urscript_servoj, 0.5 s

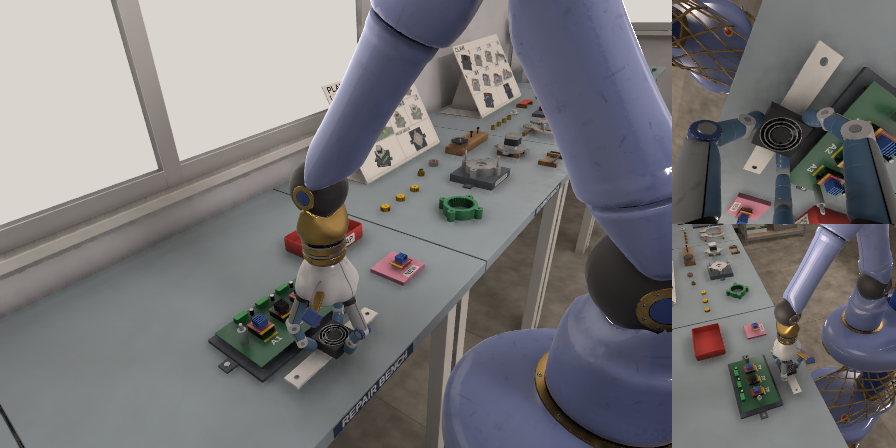R joints -22 22 -8 126 5 32 10, 408 96 42, 0 0 -100, 100 1 0, 51, tips 0 -33 145, 29 15 146, -30 16 146. Torso joints 489. Base. Camera 52 446 515, 60 -64 -49, -75 -66 -7
servoj([-0.3881, 0.3806, -0.1352, 2.2050, 0.0932, 0.5567, 0.1764])
rq_move(164)
set_thumb([0.000, -0.033, 0.145])
set_index([0.029, 0.015, 0.146])
set_middle([-0.030, 0.016, 0.146])
set_torso([0.489])
set_base([0.000, 0.000, 0.0000])

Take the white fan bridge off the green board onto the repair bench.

servoj([-0.3734, 0.4447, -0.1194, 2.2159, 0.1119, 0.4860, 0.1607])
rq_move(191)
set_thumb([0.000, -0.010, 0.136])
set_index([-0.003, 0.001, 0.130])
set_middle([0.002, 0.000, 0.130])
